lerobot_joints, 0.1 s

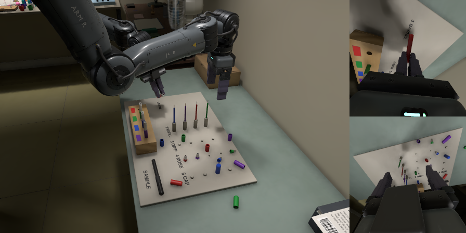R joints 12 -6 -25 87 -2 -100 28, 461 -38 983, 0 0 -100, 0 -100 0, 94. L joints -21 24 -28 109 -15 -60 -24, 295 136 879, 28 -16 -95, 93 28 23, 11. Torso joints 638. Base. Camera 176 -724 1409, 17 78 -60, 98 -20 0
{"right_j1.pos": 12.0, "right_j2.pos": -6.2, "right_j3.pos": -25.0, "right_j4.pos": 86.7, "right_j5.pos": -2.0, "right_j6.pos": -100.3, "right_j7.pos": 27.7, "right_grip.pos": 100, "left_j1.pos": -20.6, "left_j2.pos": 23.6, "left_j3.pos": -27.7, "left_j4.pos": 109.0, "left_j5.pos": -14.9, "left_j6.pos": -59.9, "left_j7.pos": -24.4, "left_grip.pos": 11, "t1.pos": 637.9, "forward.pos": 0.0, "left.pos": 0.0, "turn_left.pos": 0.0}

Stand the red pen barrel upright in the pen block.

{"right_j1.pos": 12.1, "right_j2.pos": -6.1, "right_j3.pos": -25.1, "right_j4.pos": 86.7, "right_j5.pos": -2.0, "right_j6.pos": -100.2, "right_j7.pos": 27.7, "right_grip.pos": 100, "left_j1.pos": -33.8, "left_j2.pos": 25.8, "left_j3.pos": -19.2, "left_j4.pos": 113.9, "left_j5.pos": -21.2, "left_j6.pos": -35.5, "left_j7.pos": -16.4, "left_grip.pos": 0, "t1.pos": 638.2, "forward.pos": 0.1, "left.pos": -0.1, "turn_left.pos": 0.0}
